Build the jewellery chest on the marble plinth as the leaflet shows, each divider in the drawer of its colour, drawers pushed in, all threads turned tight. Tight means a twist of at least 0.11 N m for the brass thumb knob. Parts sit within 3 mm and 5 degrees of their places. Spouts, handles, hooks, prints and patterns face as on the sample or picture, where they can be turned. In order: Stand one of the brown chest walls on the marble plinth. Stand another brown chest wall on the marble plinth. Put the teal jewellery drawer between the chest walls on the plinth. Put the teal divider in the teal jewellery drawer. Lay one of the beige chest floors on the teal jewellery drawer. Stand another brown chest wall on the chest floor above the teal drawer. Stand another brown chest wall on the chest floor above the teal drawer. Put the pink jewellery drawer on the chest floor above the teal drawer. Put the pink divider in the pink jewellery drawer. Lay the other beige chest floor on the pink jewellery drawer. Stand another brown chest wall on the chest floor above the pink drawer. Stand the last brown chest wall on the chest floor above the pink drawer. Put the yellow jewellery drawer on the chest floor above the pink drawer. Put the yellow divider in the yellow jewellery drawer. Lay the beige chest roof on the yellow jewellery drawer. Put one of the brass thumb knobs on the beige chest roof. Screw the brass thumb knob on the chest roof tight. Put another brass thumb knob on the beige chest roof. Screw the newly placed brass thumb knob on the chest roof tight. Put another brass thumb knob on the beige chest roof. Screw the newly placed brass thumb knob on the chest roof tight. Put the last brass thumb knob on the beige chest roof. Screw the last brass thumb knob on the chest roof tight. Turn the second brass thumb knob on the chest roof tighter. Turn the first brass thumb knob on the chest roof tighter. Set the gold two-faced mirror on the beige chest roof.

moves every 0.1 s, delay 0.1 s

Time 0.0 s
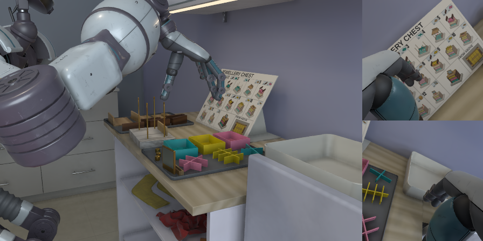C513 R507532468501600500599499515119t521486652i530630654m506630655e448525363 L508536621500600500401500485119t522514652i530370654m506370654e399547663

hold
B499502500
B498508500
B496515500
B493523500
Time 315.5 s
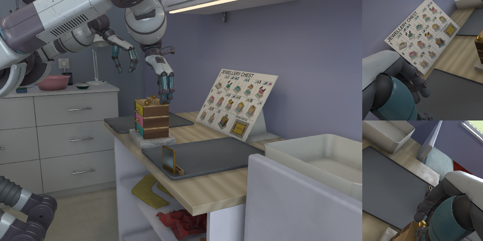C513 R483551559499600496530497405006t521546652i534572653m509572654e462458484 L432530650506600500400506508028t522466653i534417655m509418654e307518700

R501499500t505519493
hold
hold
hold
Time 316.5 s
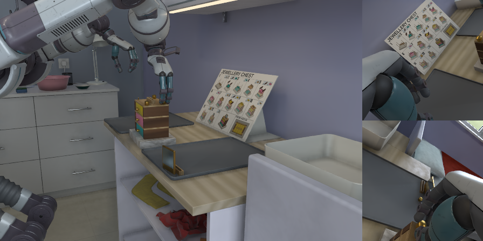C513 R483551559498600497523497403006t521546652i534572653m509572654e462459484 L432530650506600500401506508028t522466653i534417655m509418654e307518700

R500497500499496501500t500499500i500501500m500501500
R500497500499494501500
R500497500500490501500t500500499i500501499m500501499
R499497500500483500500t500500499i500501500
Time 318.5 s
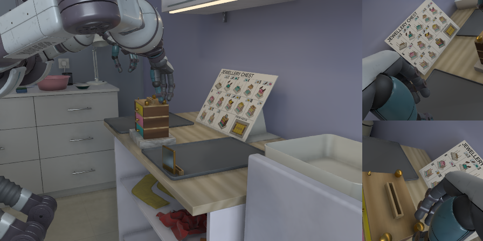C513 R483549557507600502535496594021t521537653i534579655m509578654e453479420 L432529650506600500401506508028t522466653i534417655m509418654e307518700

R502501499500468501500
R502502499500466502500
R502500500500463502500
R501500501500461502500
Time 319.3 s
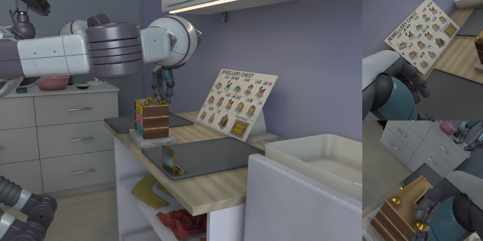C513 R485549557503600507432497573021t522537653i534579655m509578654e464504431 L432529650506600500400506508028t522466653i534417655m509418654e307518700

R500500503499442501500e520500563
R500500503498442501500e516490564
R500499503498442500500e512481563
R499499504498441500500e505464557
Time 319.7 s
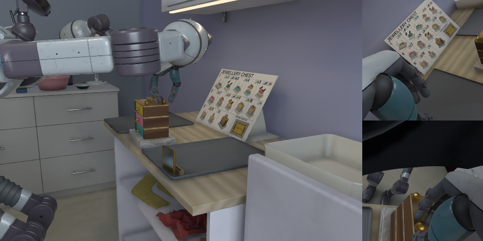C513 R485549558498600506400497501021t522537653i534579655m509578654e472505454 L433530650506600500400506508028t522466653i534417655m509418654e307518700

R498500503498441500500e498445553 Le499499500
R498499502498442499500e493441545
R498500501498450499500e491452535
R499501501498460500500e492466526
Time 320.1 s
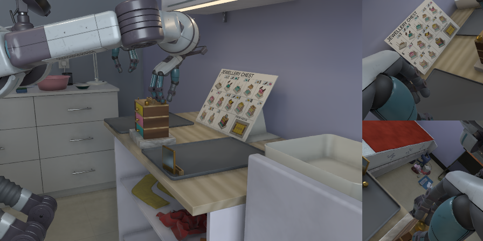C513 R484550559495600502431498428021t522537653i534579655m509578654e472487474 L432530650506600500400506508028t522466653i534417655m509418654e307518700

R500502500498472500500e494478516
R499503500499482500500e496487508
R499501501500491499500
hold
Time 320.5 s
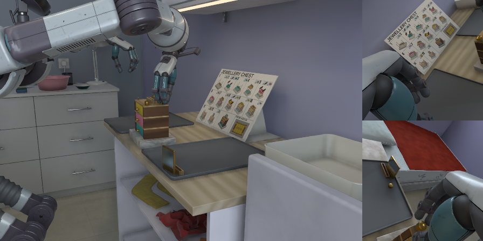C513 R484551559495600499461497408021t522537653i534579655m509578654e470478481 L432530650506600500400506508028t522466653i534417655m509418654e307518700

R500500500
hold
Rt500501500i500499500
Rt500504500i500495500m500496500
R500501500500501500500t500505500
R500501500500502500500t500504500i500494500m500496500
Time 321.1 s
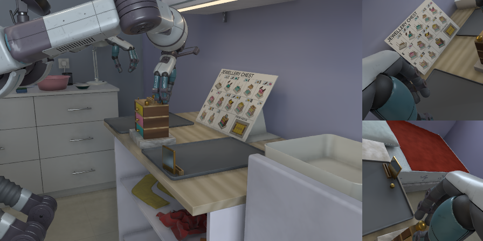C513 R484550559496600499461497408019t522538653i534577655m509577654e470477481 L432530650506600500400506508028t522466653i534417655m509418654e307518700

R500500500500503500500t500504500i499498500m500496500
R501500500500504500500t500501500m499500500
R501500500500506501500t500507498i499496498m500498499
R500500500500513501500t501513495i499492497m500494497e500500498
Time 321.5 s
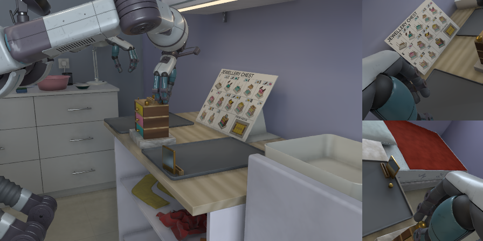C513 R484551559496600499458497409011t522543653i534574655m509574655e470477481 L432530650506600500401506508028t522466653i534417655m509418654e307518700

R500500500500520500500
R501500499500534500500t502513496i498491497m499493497e501503489
R501500498500547500500t502514496m499493497e501504479
R501499498500555500500t502515495i498491497m499492497e499502467
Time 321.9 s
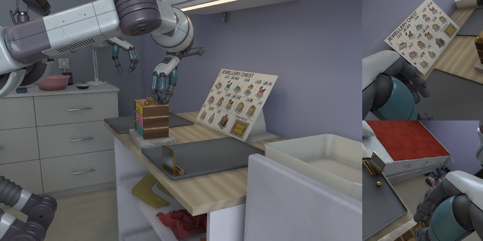C513 R484551559496600500433497425007t521545652i534572654m509573654e470478479 L432530650506600499400506508028t522466653i534417655m509418654e307518700

R500499498501557500500t502517494i498490497m500492497e497501457
R500499498501558500500t503519493i498489496m500491496e496510445
R499499498501557500500e496524437
R499499498502557501500
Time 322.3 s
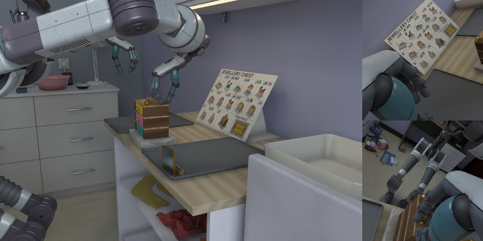C513 R485551558498600503400498495006t521546652i534572654m509572653e469479463 L432530650506600499401506508028t522466653i534417655m509418654e307518700

R499499498502558500500t503518494
R499499498502558500500e476487440
R498499499502557499500
R498499499502553499500t503516494i498490497m500493497e470465460
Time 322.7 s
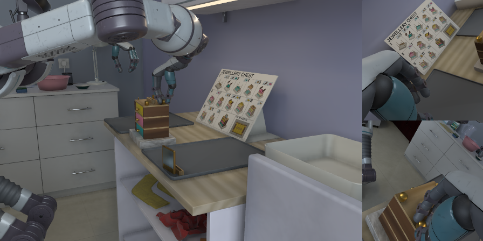C513 R485551557501600504428498569006t521546652i534572654m509572653e464482439 L432530649506600499401506508028t522466653i534417655m509418654e307518700

R498499500502548499500e470455475
R499499500501542499500t503516495i498491497e473453488
R499499500501536499500t503515495m499494497
R499499501501530499500e477450510
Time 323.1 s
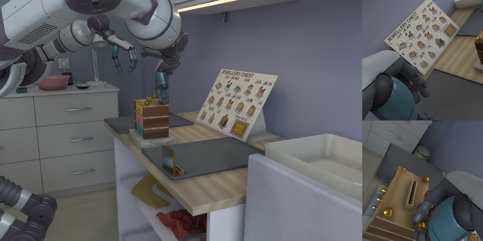C513 R484551557504600503489497599006t521545652i535571654m509572653e452465428 L432529650506600499401506508028t522466653i534417655m509418654e307518700

R499499501501524499500t502514495i497492497m499494498e479453517
R499499501500520500500m500495498e483462517
R500499500500519500500i498492497e490478510
R500499500500519499500t503515495e495491504
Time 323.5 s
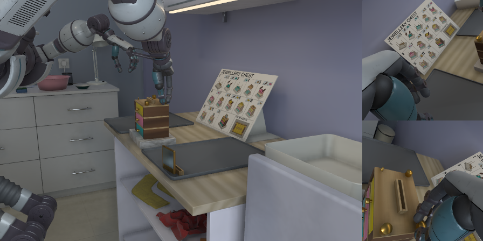C513 R483551557505600503525496597006t521545652i534571654m508571653e444448433 L432530650506600500400506508028t522466653i534417655m509418654e307518700

R500499500500520499500e499498502
R499499501500520500500e502503500
R499499501500524500500e508513496
R499500501500530500500e517528495
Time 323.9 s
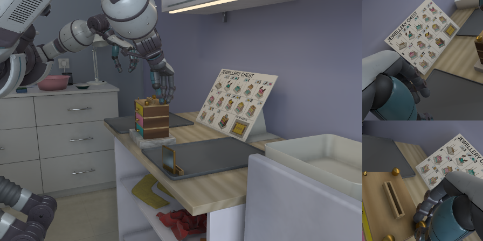C513 R483551557505600501553496585006t521545652i534571654m509572654e444448433 L432530650506600500401506508028t522466653i534417655m509418654e307518700

R500499501500535499500e523536500
R500499502500540499500e525530514
R500499502499545500500
R500499502499549500500
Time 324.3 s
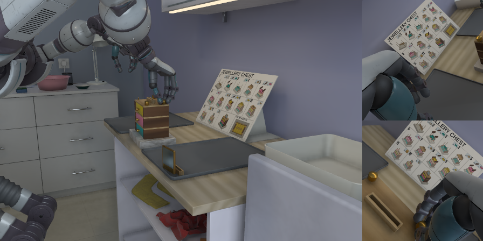C513 R483551558506600500584496554006t521545652i534571654m509572653e451458434 L432530649506600500400506508028t522466653i534417655m509418654e307518700

R500499503499552499500e512482563
R501499502498554499500e513490566
R501499502498556500500
R502500502498557501500e510501563
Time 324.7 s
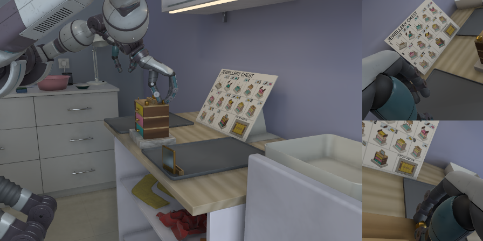C513 R483551558504600497599496486006t521545652i534571654m509572653e457454456 L432529650506600500400506508028t522466653i534417655m509418654e307518700

R502499502498558500500
R502499501498555500500e506505547
R502499501498546501500
R501499501499535501500
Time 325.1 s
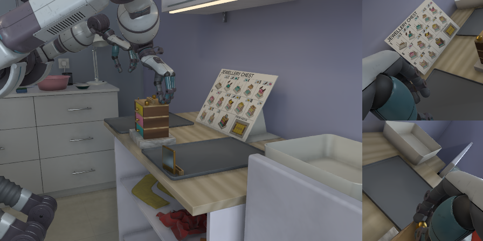C513 R483551559500600496559497419006t520545652i534571654m509572653e461456477 L432530650506600500400506508028t522466653i534417655m509418654e307518700

R501499500499524501500
R500499500499515501500t505515495m500494497
R500499500
R500499500500502501500
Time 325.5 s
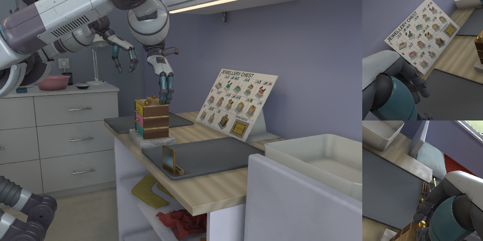C513 R484551559498600496525496403006t521545652i534571654m509572653e463459484 L432530650506600500400506508028t522466653i534417655m509418654e307518700

hold
hold
Rt503510497i498494498m500496498
R500499500500498500500t501502500i500499500m500499500
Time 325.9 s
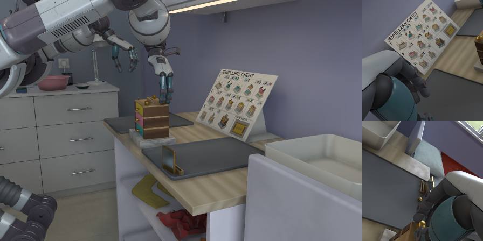C513 R484551559498600496523497403006t521545652i534571654m509572653e463459484 L432530650506600500400506508028t522466653i534417655m509418654e307518700

R500498500500496500500t500499500i500501500m500501500
R500498500500494500500
R500498500500491500500t500500499i500501500m500501500e497494497
R499497500500485500500t500499500m500501500
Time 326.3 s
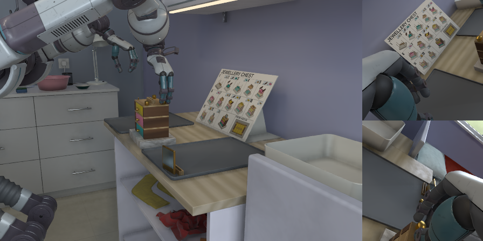C513 R484550559498600496530496405010t521543653i534573655m509574654e462459483 L432530650506600500400506508028t522466653i534417655m509418654e307518700

R498497500500475500500t500497500i500503500m500504500
R498499499500461500500t500496500m500504499e495491476
R498500498500449500500t500498500m500502500
R498500497501443500500t500499500i500503500e500509444
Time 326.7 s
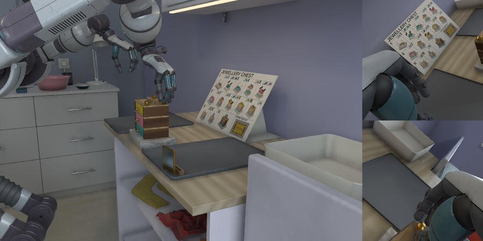C513 R483550559500600494566496425017t521540652i535576655m509577653e461456478 L432530650506600499401506508028t522466653i534417655m509418654e307518700

R498501497501442501500t500499501m500501501e505528430
R500501497501442500500t501498501i499502500e504540423
R501501497501443500500
R500500497502444500500e487527427
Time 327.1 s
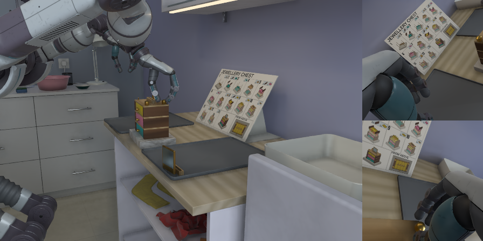C513 R483549558504600495600496498020t521538653i534578655m509578654e462464454 L432530650506600499401506508028t522466653i534417655m509418654e307518700

R499500498502447501500
R500500498502452501500e484521447
R501501498502457501500m500501500
R502500499502460501500
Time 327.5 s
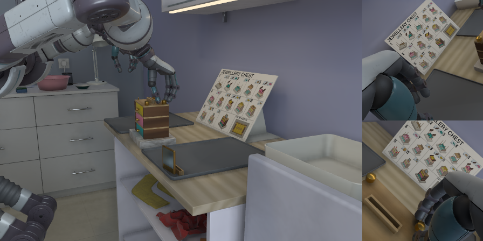C513 R483549558506600498577496564021t522538653i534578655m509578654e457473429 L432529650506600499401506508028t522466653i534417655m509418654e307518700

R502500499502464501500e492514477
R502500499502467501500
R502500499501468501500
R502500500501469501500e507536494
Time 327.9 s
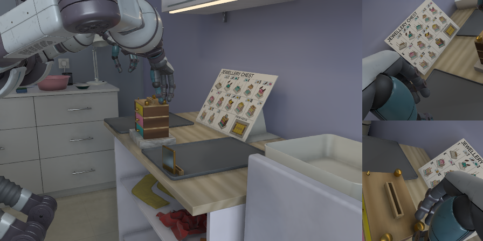C513 R483549557507600502531496595021t522538653i534578655m509579654e454481419 L432529650506600500401506508028t522466653i534417655m509418654e307518700

R502501500501469501500
R502502499500467501500
R501501500500464501500
R501501501500462502500
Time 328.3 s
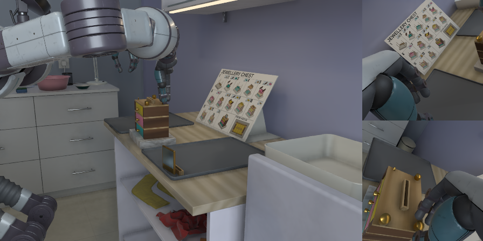C513 R484549557506600504492496600021t522538653i534578655m509579654e457492419 L432529650506600500401506508028t522466653i534417655m509418654e307518700

R501501501500458502500e519526529
R502501501499453501500
R502500502499448501500e524516551
R501501503499444501500e524512559
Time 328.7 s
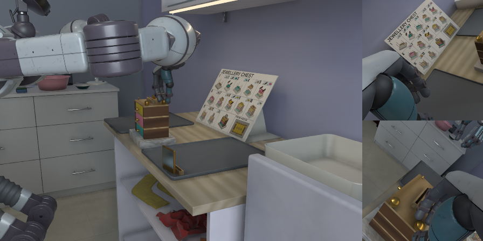C513 R485549557503600507436497577021t522538653i534578655m509579654e464503429 L432529650506600500400506508028t522466653i534417655m509418654e307518700

R501500504499442501500e522503565
R500501503498442501500e518493566
R499500503498442500500e513488562
R499499503498442500500e507469558
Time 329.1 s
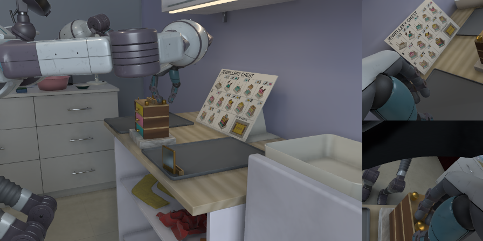C513 R485550558497600507400497507021t522538653i534578655m509579654e472505452 L433530650506600500400506508028t522466653i534417655m509418654e307518700

R499500503498442500500e501448556
R499500503498442499500e493433551
R498500502498447499500e489440541
R498500501498457499500e489455530
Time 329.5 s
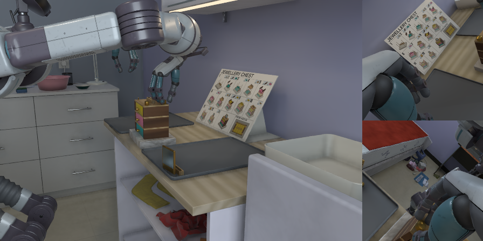C513 R484550559495600503426498432021t522538653i534578655m509579654e473488473 L432530650506600500400506508028t522466653i534417655m509418654e307518700

R499502500498469499500
R500503499499479499500
R500503499499488500500e499497504
R500501500500495500500
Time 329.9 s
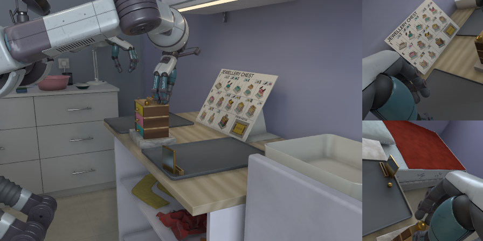C513 R484551559495600499459497409021t522538653i534578655m509579654e470477481 L432530650506600500400506508028t522466653i534417655m509418654e307518700

hold
hold
hold
hold
Rt500504500i500497500m500497500
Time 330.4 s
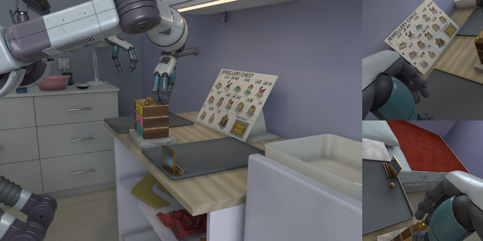C513 R484551559495600499462497408021t522538653i534578655m509579654e470476482 L432530650506600500400506508028t522466653i534417655m509418654e307518700

R500499500500501500500t500506500i500495500m500495500
R500499500500502500500i500495500
R500500500500503500500t500505500i500495500m500495500
R500500500500504500500t500504500i500500499m500495500
R501500500500505500500t500501499i500498499m501500500
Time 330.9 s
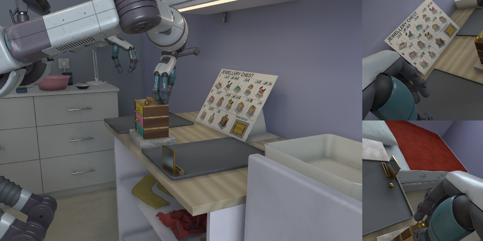C513 R484551559495600499459497409011t522543654i534574655m509574654e470477481 L432530650506600500401506508028t522466653i534417655m509418654e307518700

R501500500500510500500t501509497i499494498m500498498
R501500499500517500500t501515495i498491498m499494497
R501500499500530500500t502518494i498490497m499492496e501503491
R501500498500544500500t502515495i498492497m500494497e500501482
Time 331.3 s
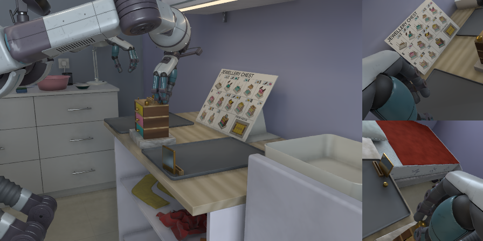C513 R484551559495600500447497416008t521545653i534573655m509573654e470478480 L432530650506600500400506508028t522466653i534417655m509418654e307518700

R501500498500553500500t503517494i498490497m500493497e499501471
R501500497500557500500t503519493i498489496m500493497e498503459
R500500498501558501500t504521492i498488496m499491496
R500500497501558501500e496519439
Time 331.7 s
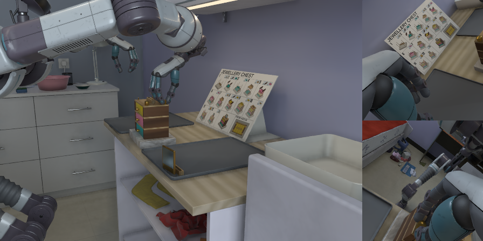C513 R485551558497600502405498469007t521546653i534573655m509572654e470478470 L432530650506600499401506508028t522466653i534417655m509418654e307518700

R499500497501558500500e492523432
R499500497501558500500m500493497
R498500498502558500500e478494437
R498499498502558499500e472477444
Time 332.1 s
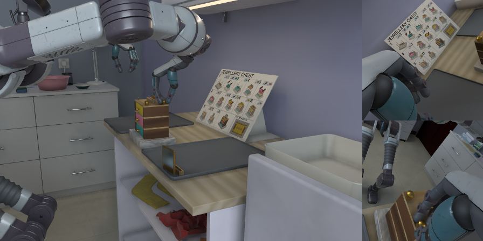C513 R485551558500600504412498548005t521546652i534573655m508571653e467484446 L433530650506600499401506508028t522466653i534417655m509418654e307518700

R498499499502555499500e469466454
R498499500502549499500e470458470
R498499500502544499500
R498499500501538499500e475454495
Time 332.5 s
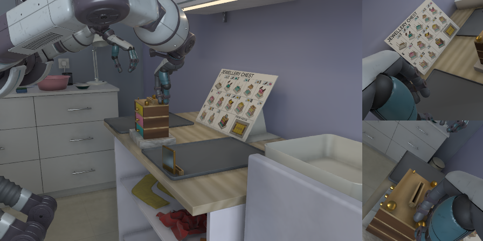C513 R484551557503600504470498595005t521546652i534573655m508571653e456471429 L432529649506600499401506508028t522466653i534417655m509418654e307518700

R498499501501532499500
R499499501501525499500e479452516
R499499501500520499500e481457519
R499499501500519500500e488475513
